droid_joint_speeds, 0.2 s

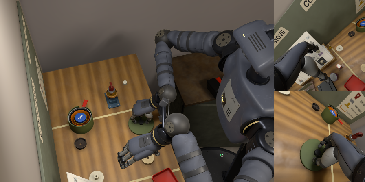R joints 54 42 -83 130 21 -95 92, 429 -127 25, 0 0 -100, 99 -16 0, 24, tips 15 19 124, 15 74 126, 6 43 74, -10 40 66, -22 39 60. L joints 100 52 -69 122 76 -98 66, 480 185 329, 0 0 -100, -100 0 0, 96, tips 15 12 123, 21 -106 124, 4 -106 125, -13 -107 122, -28 -104 102. Torso joints 703. Base. Camera 561 717 1425, -8 -58 -81, -99 12 1

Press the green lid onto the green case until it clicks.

[-0.01, 0.00, 0.00, 0.01, -0.01, -0.01, 0.01, 0.82, -0.001, 0.026, 0.000, 0.000, -0.025, 0.000, 0.000, 0.000, 0.000, 0.000, 0.000, 0.000, 0.000, 0.000, 0.000, 0.00, 0.00, 0.00, 0.00, 0.00, 0.00, 0.00, 0.00, 0.000, 0.000, 0.000, 0.000, 0.000, 0.000, 0.000, 0.000, 0.000, 0.000, 0.000, 0.000, 0.000, 0.000, 0.000, 0.000, 0.000, 0.000, 0.00]
